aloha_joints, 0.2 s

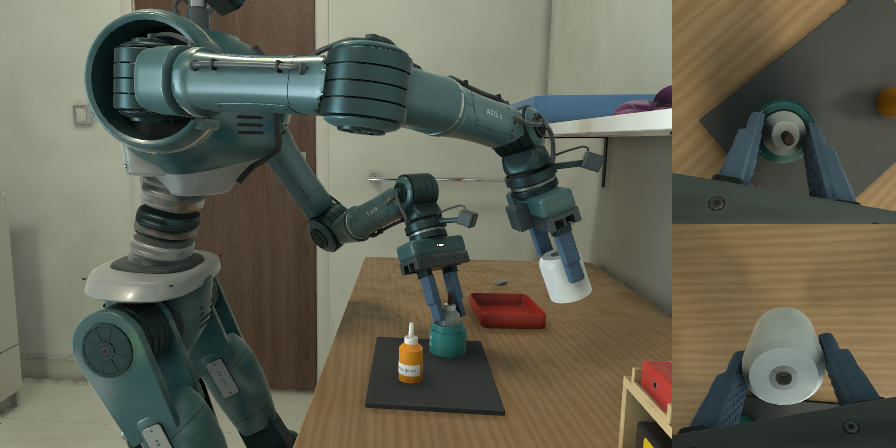R joints 86 27 -95 81 72 -66 -136, 599 -107 948, 36 9 -93, 26 -97 1, 57. L joints 31 8 -48 100 -151 88 3, 446 -34 855, 26 -33 -91, -78 -62 0, 33. Torso joints 429. Base. Camera 376 -945 1129, -12 98 -14, 99 12 0
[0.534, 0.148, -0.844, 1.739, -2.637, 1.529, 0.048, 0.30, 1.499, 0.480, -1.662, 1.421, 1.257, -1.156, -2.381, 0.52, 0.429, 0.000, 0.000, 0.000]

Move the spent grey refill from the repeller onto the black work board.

[0.576, 0.166, -0.867, 1.759, -2.599, 1.547, 0.087, 0.28, 1.499, 0.480, -1.662, 1.421, 1.256, -1.156, -2.380, 0.43, 0.429, 0.000, 0.000, 0.000]
